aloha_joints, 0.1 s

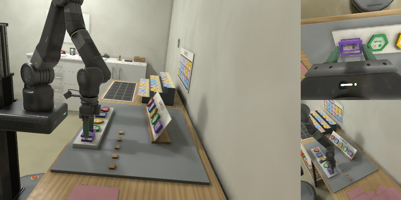R joints 31 37 101 0 41 -31, 387 -277 68, 1 0 -100, 0 100 0, 66. Torso joints 442. Base. Camera 597 -1148 487, 3 96 -29, 99 0 10
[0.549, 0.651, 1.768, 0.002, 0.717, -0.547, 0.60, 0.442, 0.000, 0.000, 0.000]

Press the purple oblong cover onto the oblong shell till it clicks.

[0.550, 0.651, 1.769, 0.001, 0.717, -0.548, 0.50, 0.442, 0.000, 0.000, 0.000]
